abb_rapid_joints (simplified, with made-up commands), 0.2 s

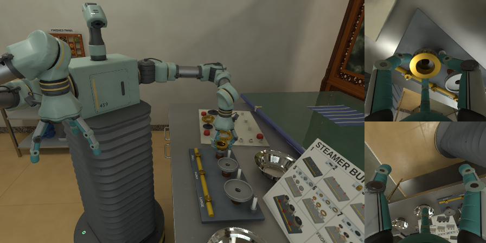R joints 108 56 -75 122 -118 139 108, 367 -264 316, 0 0 -100, 0 100 0, 142, tips 0 -82 147, 71 41 147, -71 41 147. L joints 85 63 -92 111 -126 103 43, 444 338 96, 0 0 -100, 90 44 0, 60, tips 0 38 146, 33 -19 146, -32 -19 146. Torso joints 352. Base. Camera 919 -395 641, -63 63 -45, 70 72 2
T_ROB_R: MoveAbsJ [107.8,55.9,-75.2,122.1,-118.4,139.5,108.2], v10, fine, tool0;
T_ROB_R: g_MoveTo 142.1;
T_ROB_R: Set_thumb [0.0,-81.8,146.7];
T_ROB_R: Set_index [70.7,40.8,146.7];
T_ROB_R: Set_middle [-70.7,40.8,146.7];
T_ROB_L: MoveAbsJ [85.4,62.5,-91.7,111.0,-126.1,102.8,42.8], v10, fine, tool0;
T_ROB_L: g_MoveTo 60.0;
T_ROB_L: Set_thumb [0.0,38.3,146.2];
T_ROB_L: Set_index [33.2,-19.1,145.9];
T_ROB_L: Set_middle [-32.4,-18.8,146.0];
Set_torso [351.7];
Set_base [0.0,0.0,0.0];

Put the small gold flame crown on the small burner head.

T_ROB_L: MoveAbsJ [84.8,62.4,-91.7,110.8,-126.3,102.2,43.1], v20, fine, tool0;
T_ROB_L: g_MoveTo 45.3;
T_ROB_L: Set_thumb [0.0,28.6,144.1];
T_ROB_L: Set_index [20.0,-11.6,142.4];
T_ROB_L: Set_middle [-19.6,-12.4,142.0];
